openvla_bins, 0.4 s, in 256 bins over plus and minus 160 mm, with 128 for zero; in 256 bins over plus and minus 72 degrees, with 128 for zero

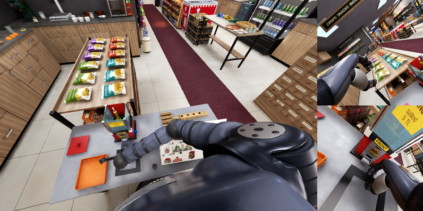R -213 307 730, 0 62 79, -15 -78 61, 21, tips 15 29 124, 23 65 125, 6 65 124, -9 41 58, -21 41 53. L -514 63 283, -1 5 100, 2 100 -5, 35, tips 15 -22 124, 24 -71 125, 7 -71 125, -10 -40 66, -22 -39 59. Base. Head -27 52. Camera 824, 0 -61 -79

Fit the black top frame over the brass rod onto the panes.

128 80 66 127 128 128 16 128 128 128 128 128 128 128 128 128 128 129 127 128 129 127 128 128 128 128 128 128 91 128 128 128 128 128 128 128 128 128 128 128 128 128 128 128 128 128 128 128 128
